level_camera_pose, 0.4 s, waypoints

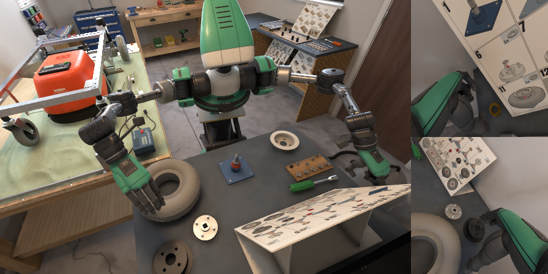R -203 491 299, 0 100 0, 74 0 -68, 96, tips 15 -12 123, 21 106 124, 4 106 125, -13 107 122, -28 104 102. L 495 610 374, -1 100 -1, -49 0 87, 29, tips 16 -17 107, 16 -77 108, 6 -44 74, -10 -40 66, -22 -39 60. Base. Camera 690, -5 69 73, 100 7 0
R449623325500600500574500432096t500500500i500500500m500500500r500500500l500500500 L624652343499600499451500587029t500500500i500500500m500500500r500500500l500500500 B500500500

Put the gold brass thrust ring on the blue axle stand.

L624673346499600499450500587029t501501500
